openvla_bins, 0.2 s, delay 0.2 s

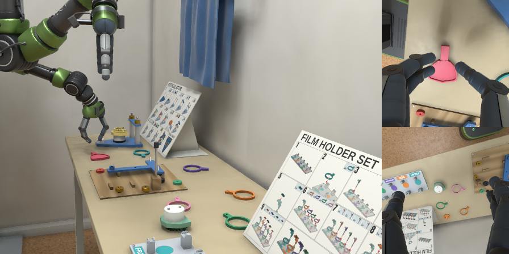R -208 -138 1006, -3 97 22, -21 -22 95, 126, tips 0 -75 146, 12 74 147, -12 74 147. L -392 45 1671, -4 98 21, 83 -9 55, 31, tips 0 24 145, 12 -23 146, -12 -23 147. Base. Camera 481, 3 -98 -22

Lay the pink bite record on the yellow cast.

128 128 128 128 128 128 255 128 128 128 128 128 128 128 128 128 128 146 132 128 128 128 63 128 128 128 128 128 128 128 128 128 128 128 128
